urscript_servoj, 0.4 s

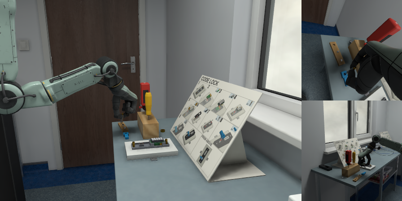R joints -42 -11 119 13 -79 -23, 320 304 82, -5 -7 -100, 40 91 -8, 0, tips 22 43 128, 25 65 131, 8 54 76, -13 52 68. Torso joints 720. Base. Camera 624 -615 398, -18 95 -24, 98 19 -1
servoj([-0.7390, -0.1884, 2.0832, 0.2341, -1.3804, -0.3977])
rq_move(255)
set_thumb([0.022, 0.043, 0.128])
set_index([0.025, 0.065, 0.131])
set_middle([0.008, 0.054, 0.076])
set_ring([-0.013, 0.052, 0.068])
set_torso([0.720])
set_base([0.000, 0.000, 0.0000])

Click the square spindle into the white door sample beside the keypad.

servoj([-0.4075, -0.1362, 2.0176, 0.5389, -1.5752, -0.9354])
set_thumb([0.023, 0.051, 0.124])
set_index([0.026, 0.058, 0.127])
set_base([0.000, 0.000, -0.0002])
